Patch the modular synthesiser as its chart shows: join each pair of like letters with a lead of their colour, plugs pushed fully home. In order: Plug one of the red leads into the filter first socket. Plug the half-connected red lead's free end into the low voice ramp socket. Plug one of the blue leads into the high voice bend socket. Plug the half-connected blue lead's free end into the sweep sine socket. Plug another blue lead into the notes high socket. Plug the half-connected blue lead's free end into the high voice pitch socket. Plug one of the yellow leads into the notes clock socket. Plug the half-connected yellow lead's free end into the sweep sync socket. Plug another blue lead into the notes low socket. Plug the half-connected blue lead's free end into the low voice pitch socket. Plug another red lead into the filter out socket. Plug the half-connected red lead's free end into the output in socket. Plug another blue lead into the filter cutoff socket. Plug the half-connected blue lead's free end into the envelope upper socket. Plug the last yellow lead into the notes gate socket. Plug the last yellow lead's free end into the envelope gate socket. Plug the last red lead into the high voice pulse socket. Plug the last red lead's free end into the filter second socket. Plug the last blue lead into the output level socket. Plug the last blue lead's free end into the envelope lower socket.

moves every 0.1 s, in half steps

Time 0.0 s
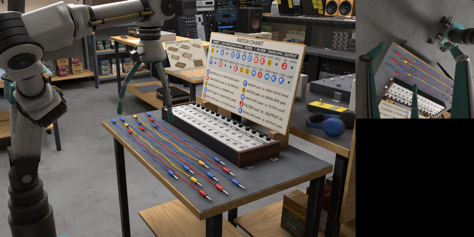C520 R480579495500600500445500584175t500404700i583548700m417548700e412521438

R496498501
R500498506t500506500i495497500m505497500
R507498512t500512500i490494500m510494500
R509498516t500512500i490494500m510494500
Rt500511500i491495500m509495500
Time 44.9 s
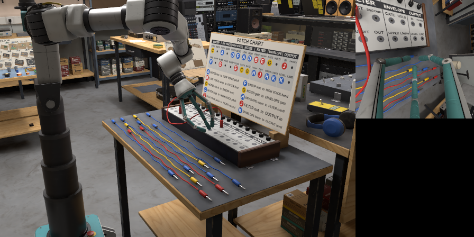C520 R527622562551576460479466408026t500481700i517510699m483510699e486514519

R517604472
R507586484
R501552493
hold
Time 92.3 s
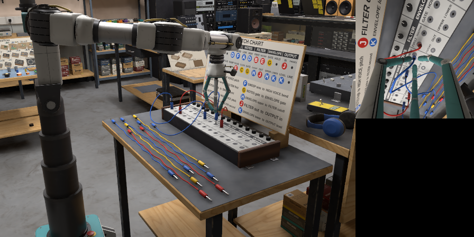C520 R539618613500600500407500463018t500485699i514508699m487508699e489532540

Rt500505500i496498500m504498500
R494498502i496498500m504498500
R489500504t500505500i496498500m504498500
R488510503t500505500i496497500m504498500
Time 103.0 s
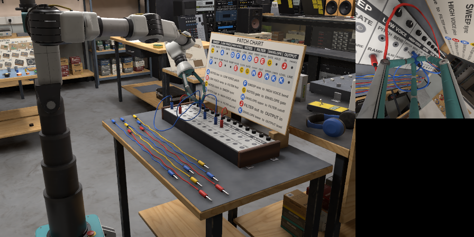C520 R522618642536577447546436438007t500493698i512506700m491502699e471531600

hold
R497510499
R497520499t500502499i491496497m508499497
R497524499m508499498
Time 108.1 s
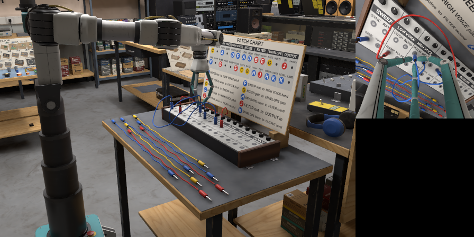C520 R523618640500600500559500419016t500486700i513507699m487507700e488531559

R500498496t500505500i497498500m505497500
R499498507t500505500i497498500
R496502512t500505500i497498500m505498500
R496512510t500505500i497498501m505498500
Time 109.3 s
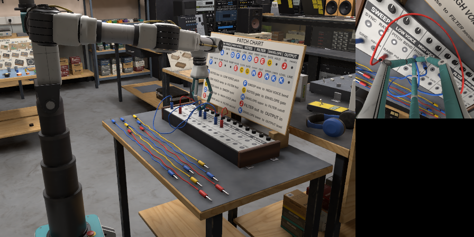C520 R523625641500600500559500419002t500495699i509504699m493503699e487535561

hold
R501510497i485492494m515492494
R501506497t500504498i491496497m508497497
R501500497t500493499i501502499m497503499
R499492498t500487500i507505500m491507500
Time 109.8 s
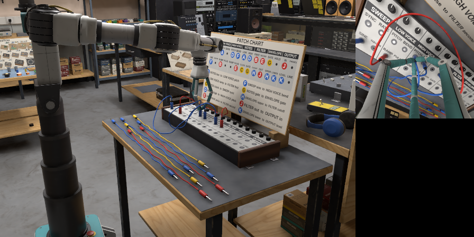C520 R523625641500600500559500419004t500492699i509504699m493502699e487535561

R497474499t500487501i508506501m490508501
R496450500m491507501
R494420496t500498500i502501500m494505500
R493398488t500501500
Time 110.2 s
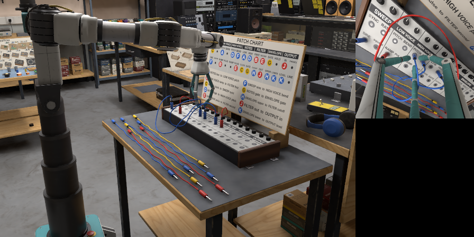C520 R524619640501600500559500419027t500480700i517510700m482511699e488532560

R485386467499504498500m498502500
R475386443498508494500
R464406415493518488500m501499500
R455430395490528480500m502498500
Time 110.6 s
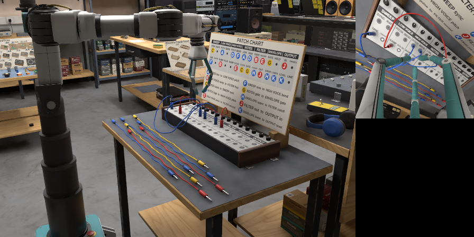C520 R521601632504600499555497417028t500481700i516509699m480512699e489522549

R452456381488536477500m503498500e496450394
R452474377488538475500m502498500e491458398
R454488374485540474500e487464410
R455498374485540474500
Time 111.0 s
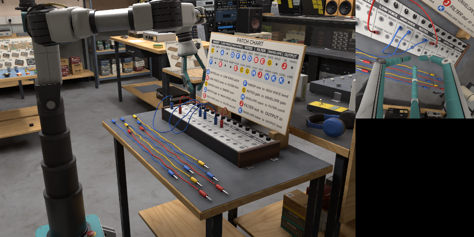C520 R515596614516598492538486409025t500481700i516509699m483510699e488514531

R462508373485540474500
R468514373485540474500
R474524372485540474500
R481530374487540473500
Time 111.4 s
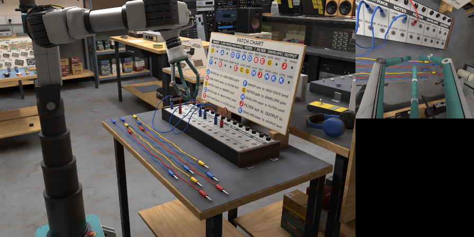C520 R510598589529593477510474404025t500481700i516509699m483509699e485512518

R491542376486540471500
R501552381486540471500
R511564388484540472500
R517576398487540473500
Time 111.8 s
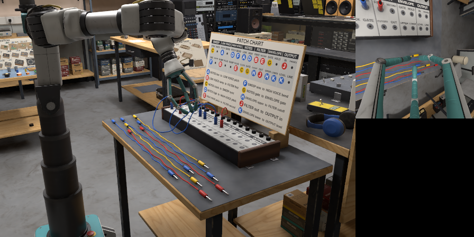C520 R510606567537585463483467407025t500481700i516509699m483509699e483516510

R520592412486540471500e502548499
R521604425487538473500e507554517
R520614442488532477500
R515618457491524482500
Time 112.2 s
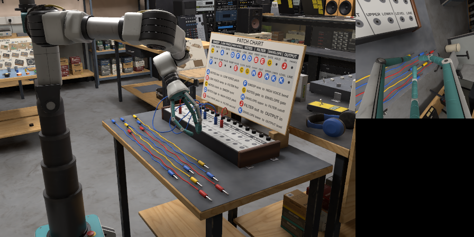C520 R515622552539576449458465416025t500481700i516509699m483509699e484525511

R508608473
R505588485
R500554494
R497526499501500497500
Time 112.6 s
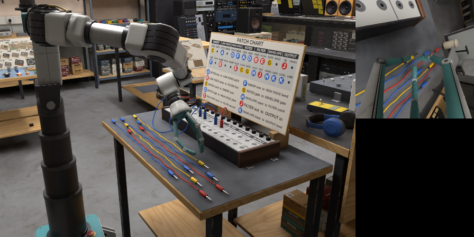C520 R516638548539573444451465420025t500481700i516509699m483509699e485534516

hold
hold
R498496501
hold
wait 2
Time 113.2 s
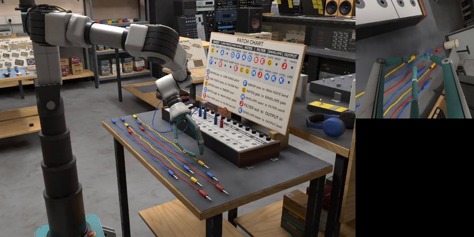C520 R516639548540573445451466420025t500481700i516509699m483509699e484534516

R499496503
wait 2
R507510495500510500500
R513524488500520500500
R513534488500520500500
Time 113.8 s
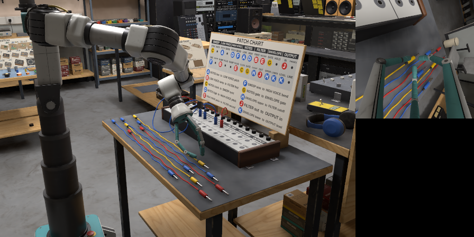C520 R517640548537573443447466422025t500481700i516509699m483509699e485536517

R510534492500514500500
R507524497
R507514501
R504510505
